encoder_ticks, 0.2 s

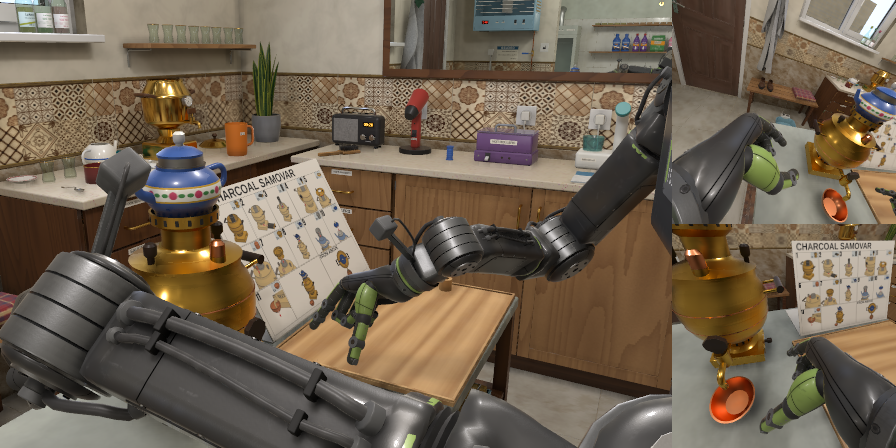R joints 29 21 -56 109 -8 -85 113, 500 -48 876, 39 42 -82, 73 -68 0, 72, tips 15 -12 123, 15 106 124, 7 43 74, -10 41 66, -22 39 60. L joints 44 56 -35 79 105 -48 20, 592 296 1035, 7 -81 -58, -100 -9 0, 24, tips 15 -20 124, 15 -74 125, 7 -44 74, -10 -40 66, -22 -39 59. Torso joints 461. Base. Camera 250 688 1279, 30 -91 -28, -95 -32 0
2373,2282,1410,3291,1954,1078,3329,72,15,-12,123,15,106,124,7,43,74,-10,41,66,-22,39,60,2549,2690,1653,2945,3242,1497,2274,24,15,-20,124,15,-74,125,7,-44,74,-10,-40,66,-22,-39,59,461,0,0,2048

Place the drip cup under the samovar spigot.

2340,2370,1444,3388,1984,1107,3329,72,15,-12,123,15,106,124,7,43,74,-10,41,65,-21,39,60,2549,2689,1653,2942,3242,1497,2272,24,15,-20,124,15,-74,125,7,-44,74,-10,-40,66,-22,-39,59,462,0,0,2048
